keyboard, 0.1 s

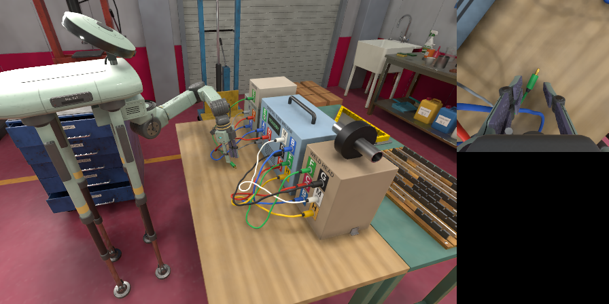R 15 676 934, 21 97 -14, -57 0 -82, 40. Base. Camera 1549, 0 57 82, 100 0 0

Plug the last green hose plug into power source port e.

> f1
